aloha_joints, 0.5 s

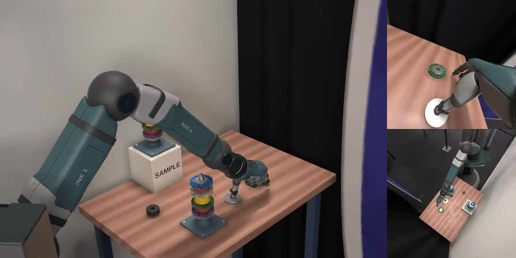R joints 41 36 102 -3 23, 558 -403 21, 28 7 -96, 50 -86 9, 63, tips 15 -6 124, 15 100 125, 6 44 74. Torso joints 531. Base. Camera -677 -455 847, 88 14 -46, 13 -99 -6
[0.723, 0.631, 1.783, -0.050, 0.403, 0.66, 0.015, -0.006, 0.124, 0.015, 0.100, 0.125, 0.006, 0.044, 0.074, 0.531, 0.000, 0.000, 0.000]

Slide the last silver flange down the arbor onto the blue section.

[0.743, 0.709, 1.642, 0.011, 0.403, 0.65, 0.015, -0.005, 0.124, 0.015, 0.100, 0.125, 0.007, 0.044, 0.074, 0.531, 0.000, 0.000, 0.000]
